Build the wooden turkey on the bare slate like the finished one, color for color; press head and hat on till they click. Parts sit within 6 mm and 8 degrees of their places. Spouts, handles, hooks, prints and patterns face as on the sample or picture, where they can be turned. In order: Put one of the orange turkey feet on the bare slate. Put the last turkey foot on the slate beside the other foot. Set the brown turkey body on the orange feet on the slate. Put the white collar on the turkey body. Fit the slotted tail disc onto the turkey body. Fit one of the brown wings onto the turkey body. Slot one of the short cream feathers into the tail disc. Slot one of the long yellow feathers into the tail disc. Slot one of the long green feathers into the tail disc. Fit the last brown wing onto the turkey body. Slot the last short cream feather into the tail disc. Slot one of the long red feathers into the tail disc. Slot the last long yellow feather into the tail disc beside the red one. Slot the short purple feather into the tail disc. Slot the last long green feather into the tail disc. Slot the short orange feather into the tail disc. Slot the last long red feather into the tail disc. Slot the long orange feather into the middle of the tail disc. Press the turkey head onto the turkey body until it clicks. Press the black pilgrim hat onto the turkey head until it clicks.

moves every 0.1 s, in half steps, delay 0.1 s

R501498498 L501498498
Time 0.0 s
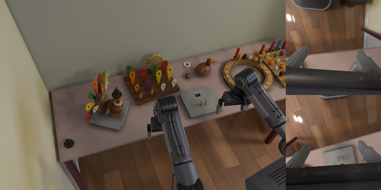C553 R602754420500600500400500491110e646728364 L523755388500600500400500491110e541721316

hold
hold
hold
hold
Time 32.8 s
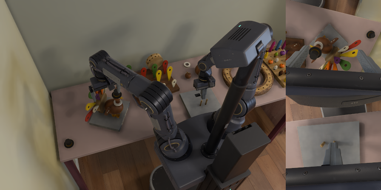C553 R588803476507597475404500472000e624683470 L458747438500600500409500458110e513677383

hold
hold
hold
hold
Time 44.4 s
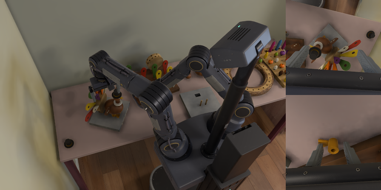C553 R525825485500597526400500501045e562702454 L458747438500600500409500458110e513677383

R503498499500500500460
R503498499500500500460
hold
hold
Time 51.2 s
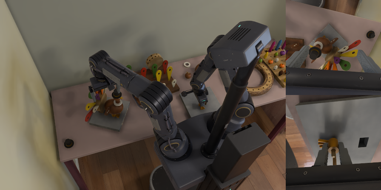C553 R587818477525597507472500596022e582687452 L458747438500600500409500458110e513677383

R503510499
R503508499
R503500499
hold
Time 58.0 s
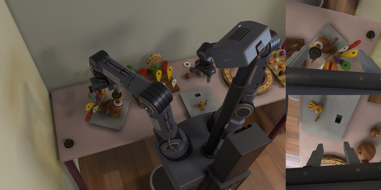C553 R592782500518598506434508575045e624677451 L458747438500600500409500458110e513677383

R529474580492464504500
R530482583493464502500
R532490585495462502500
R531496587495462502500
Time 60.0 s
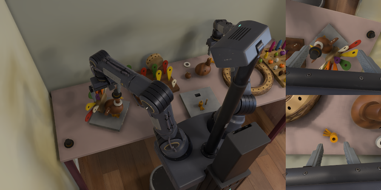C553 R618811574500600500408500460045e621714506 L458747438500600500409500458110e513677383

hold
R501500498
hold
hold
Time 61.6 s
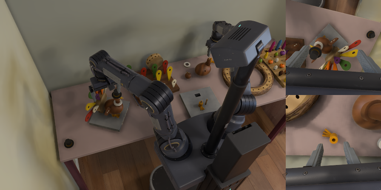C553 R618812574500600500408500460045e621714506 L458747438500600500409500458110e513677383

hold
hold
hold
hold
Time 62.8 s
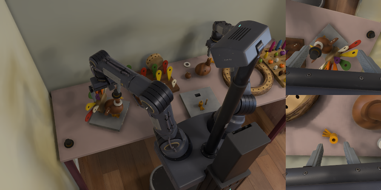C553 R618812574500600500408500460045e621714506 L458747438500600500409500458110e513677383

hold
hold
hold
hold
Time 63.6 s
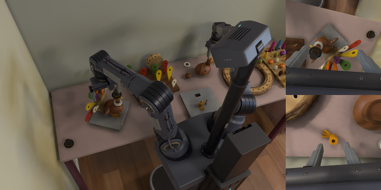C553 R618816574500600500408500460045e621716507 L458747438500600500409500458110e513677383

R503540499
R501540498
R498530499
R501520498
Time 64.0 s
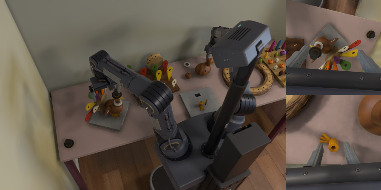C553 R618825574500600500408500460045e620721510 L458747438500600500409500458110e513677383

R501508498
hold
hold
R501498498500500500460
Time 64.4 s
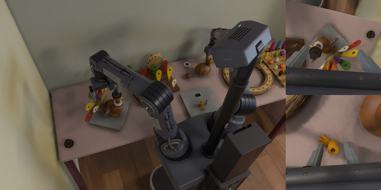C553 R618826574500600500408500460045e620722510 L458747438500600500409500458110e513677383

R501498498500500500460
R501498498500500500460
hold
R501498498500500500464
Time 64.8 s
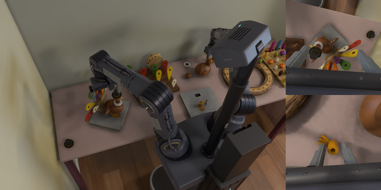C553 R618826574500600500408500460023e620722510 L458747438500600500409500458110e513677383

hold
R501496498
R501488498
R501476498
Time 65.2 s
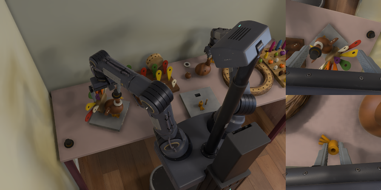C553 R618825574500600500408500460022e620721510 L458747438500600500409500458110e513677383

R501454496500502500500
R501432492500504500500
R495418477500510500500
R490410461500518500500
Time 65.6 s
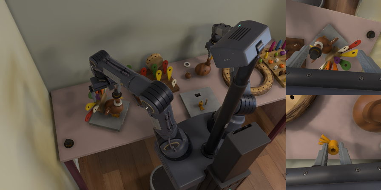C553 R618812572500600500407500464022e621712505 L458747438500600500409500458110e513677383

R487410447500524500500
R488416438499526502500
R486418431499530502500
R483428426498530499500
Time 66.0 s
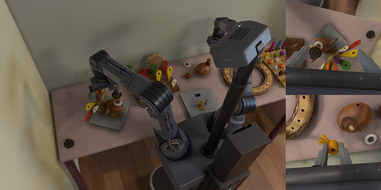C553 R614793560500600501401500483022e621696491 L458747438500600500409500458110e513677383

R480438417498532499500
R481452409498534499500
R481466404498534499500
R478476399500532500500
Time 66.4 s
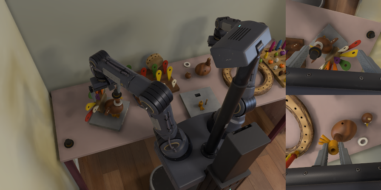C553 R610782540500600500400500509022e624685473 L458747438500600500409500458110e513677383

R476488398500530500500
R477496397498530499500
R477502397497532501500
R477506397499532502500
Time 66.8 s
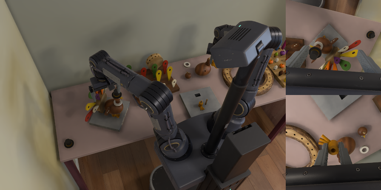C553 R604781518500600500405500532022e632680458 L458747438500600500409500458110e513677383

R479512397500530500500
R479520402500530500500
R479532402498532499500
R480542406498532499500
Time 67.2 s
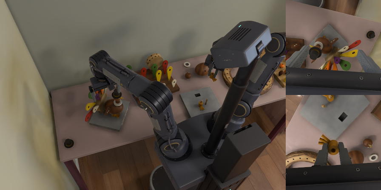C553 R599786496500600500415500553022e641679450 L458747438500600500409500458110e513677383

R481550415499530502500
R484556424499526502500
R489556445500518500500
R493552470500512500500
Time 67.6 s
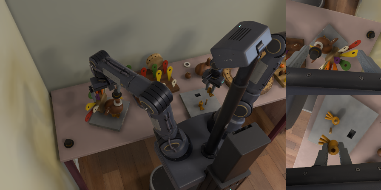C553 R596798480501600500426500568022e636679452 L458747438500600500409500458110e513677383

R498538489
R501528496e459498513
R503514499e477498505
Re493500502
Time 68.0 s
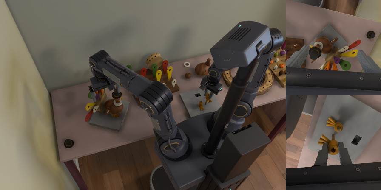C553 R595804479500600500428500569022e627678455 L458747438500600500409500458110e513678383

hold
R501498498
hold
hold
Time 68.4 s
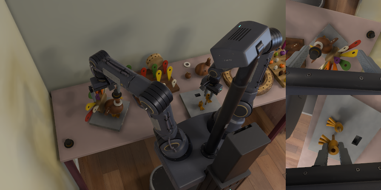C553 R595804479500600500428500569022e627678455 L458747438500600500409500458110e513677383

hold
hold
hold
hold
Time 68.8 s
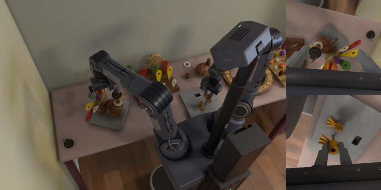C553 R595804479500600500428500569022e627678455 L458747438500600500409500458110e513677383

R503502499
R503508499
R503510499
R500510500
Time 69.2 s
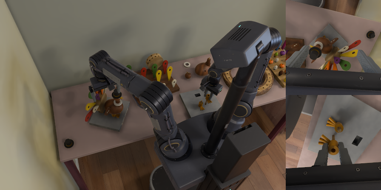C553 R595806479500600500428500569022e625678457 L458747438500600500409500458110e513677383

R500510500
R503512499
R503512499
R501510498
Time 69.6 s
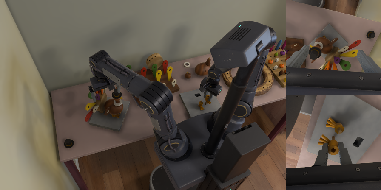C553 R595808479500600500428500569022e622679459 L458747438500600500409500458110e513677383

R501510498
R501510498
R501510498
R503510499
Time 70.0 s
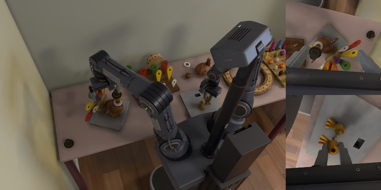C553 R595811479500600500428500569022e618680461 L458747438500600500409500458110e513677383

R502510501
R503510499
R501510498
R501510498
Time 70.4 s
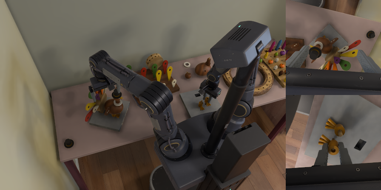C553 R595813479500600500428500569022e615681463 L458747438500600500409500458110e513677383

R501510498
R503510499499500502500
R503510499
R501510498
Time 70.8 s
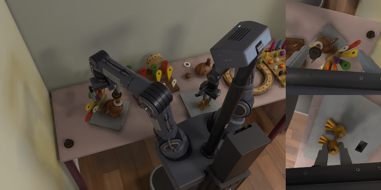C553 R595816479500600500428500569022e612682466 L458747438500600500409500458110e513677383

R501510498
R501510498
R503510499
R503510499
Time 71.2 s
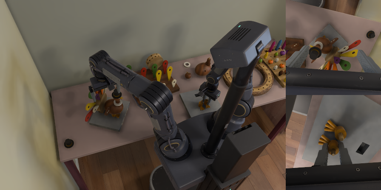C553 R595818479500600500428500569022e609683469 L458747438500600500409500458110e513677383

R503510499
R501510498
R501510498
R501500498
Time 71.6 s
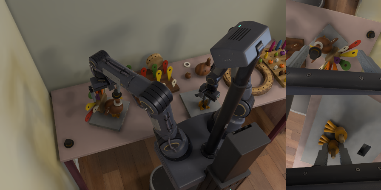C553 R595820479500600500428500569022e607684470 L458747438500600500409500458110e513677383

hold
R503500499
hold
hold
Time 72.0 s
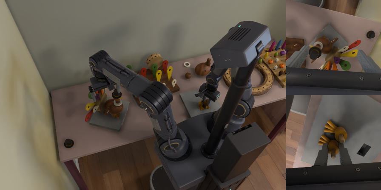C553 R595820479500600500428500569022e607684470 L458747438500600500409500458110e513677383

hold
hold
hold
hold
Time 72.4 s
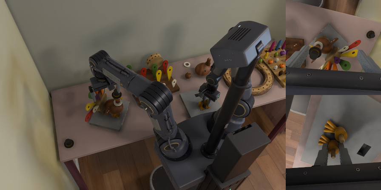C553 R595820479500600500428500569022e607684470 L458747438500600500409500458110e513677383

hold
hold
hold
R503500499500500500510
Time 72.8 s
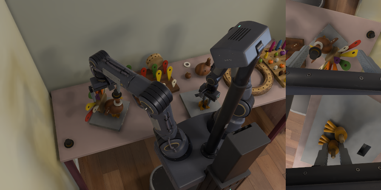C553 R595820479500600500428500569022e607684470 L458747438500600500409500458110e513677383

R500500500500500500509
hold
hold
R503500499
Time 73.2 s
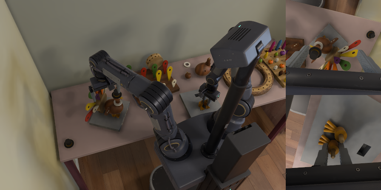C553 R595820479500600500428500569032e607684470 L458747438500600500409500458110e513677383

hold
R503496499
R501486498
R501472498
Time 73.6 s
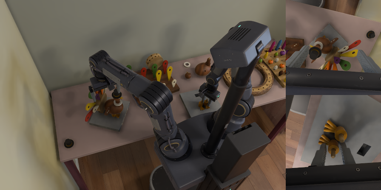C553 R595819479500600500428500569031e608684469 L458747438500600500409500458110e513677383

R501450498
R502436501500498500540
R503440510501488498540
R502452518501478498540
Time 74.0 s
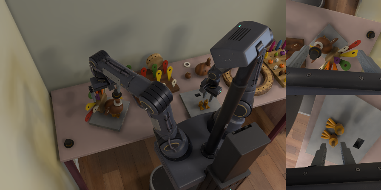C553 R595807480500600500425500567032e624679458 L458747438500600500409500458110e513677383

R500466525501472498540
R500478530501466498540
R502490530499464497540
R502494530499462497534
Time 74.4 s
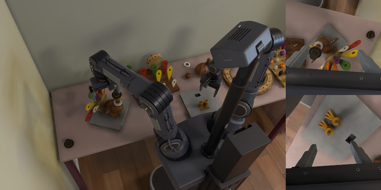C553 R595802486501600500411501546090e629679457 L458747438500600500409500458110e513677383

R502496530501462496500
R501496532501462496500
R502496530501464498500
R500496530501464498500
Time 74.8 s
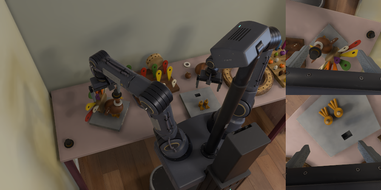C553 R596801493504600501402503519110e627680460 L458747438500600500409500458110e513677383

R500494532501464498500
R501494532499462497500
R502496530499462497500
R502496530501464498500
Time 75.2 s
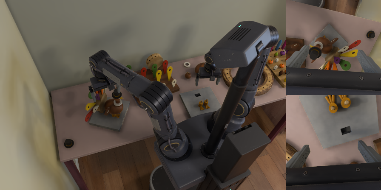C553 R596800501505600501401505490110e626681463 L458747438500600500409500458110e513677383

R502494530501464498500
R502494530499464497500
R502496530499464496500
R502496530499462496500
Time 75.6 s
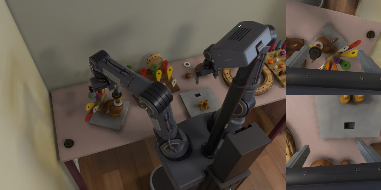C553 R596799508507600502407507463110e626682467 L458747438500600500409500458110e513677383

R500494530497462497500
R502494530497464497500
R502496530499464497500
R502496530499464497500
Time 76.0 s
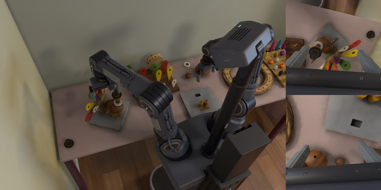C553 R596798514509600502420508441110e625683470 L458747438500600500409500458110e513677383

R500494530499464497500
R500494532499464496500
R501496532498462495500
R502496530497462497500
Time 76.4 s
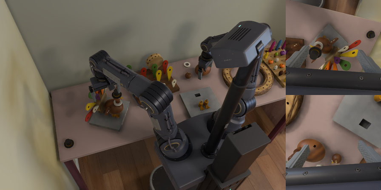C553 R596797522511599503443509418110e624685474 L458747438500600500409500458110e513677383

R502496530497464497500
R502494530497464497500
R500494530497464497500
R502496530497462497500
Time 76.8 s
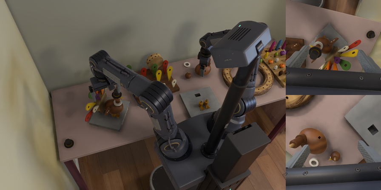C553 R596796529512599504468508405110e624688478 L458747438500600500409500458110e513677383

R501496532497462497500
R501494532498464495500
R502494530498464495500
R502494530497464497500
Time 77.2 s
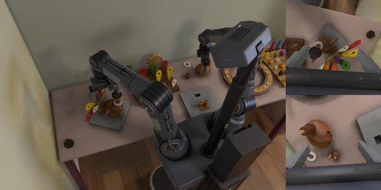C553 R596795537514599505497505400110e624690482 L458747438500600500409500458110e513677383

R502496530495464496500
R500496530497464497500
R501498528497466497500
R503504527497470497500
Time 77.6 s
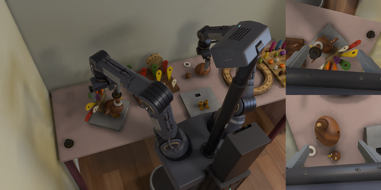C553 R596795543515599506524502403110e624693486 L458747438500600500409500458110e513677383

R505512523499476497500
R504518514499484497500
R504520506
R504520501500498500500
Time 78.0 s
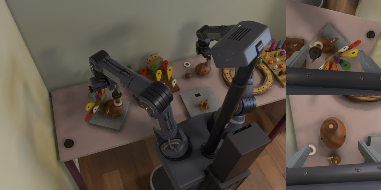C553 R597799547516598506536500407110e623696490 L458747438500600500409500458110e513677383

R503512499
hold
hold
hold
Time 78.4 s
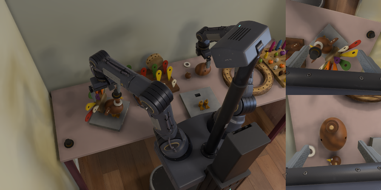C553 R597800547516598506537500407110e623696491 L458747438500600500409500458110e513677383

hold
hold
hold
hold
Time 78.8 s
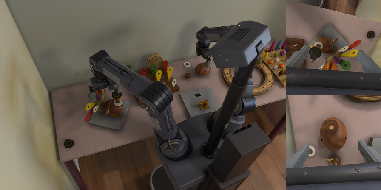C553 R597800547516598506537500407110e623696491 L458747438500600500409500458110e513677383

hold
hold
hold
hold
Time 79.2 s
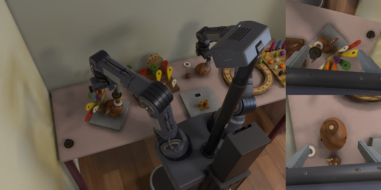C553 R597800547516598506537500407110e623696490 L458747438500600500409500458110e513677383

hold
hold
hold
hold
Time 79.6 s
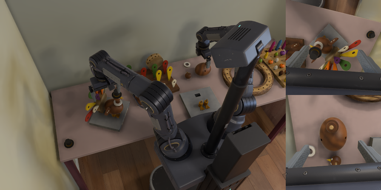C553 R597800547516598506537500407110e623696490 L458747438500600500409500458110e513677383

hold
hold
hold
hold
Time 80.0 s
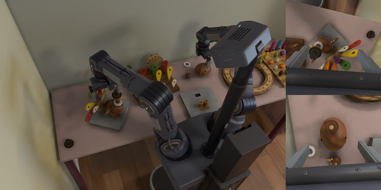C553 R597800547516598506537500407110e623696490 L458747438500600500409500458110e513677383

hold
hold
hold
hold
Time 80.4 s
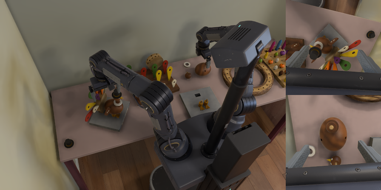C553 R597800547516598506537500407110e623696490 L458747438500600500409500458110e513677383

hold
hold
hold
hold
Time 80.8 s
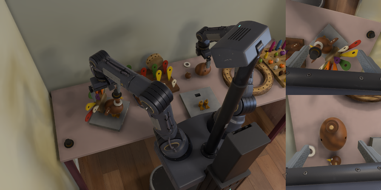C553 R597800547516598506537500407110e623696491 L458747438500600500409500458110e513677383

R503510499
R506522500
R508536501
R508544501
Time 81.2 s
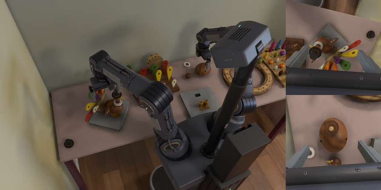C553 R598805548516598506537500407110e622698493 L458747438500600500409500458110e513677383

R510548501
R510548501
R508548503
R508548501
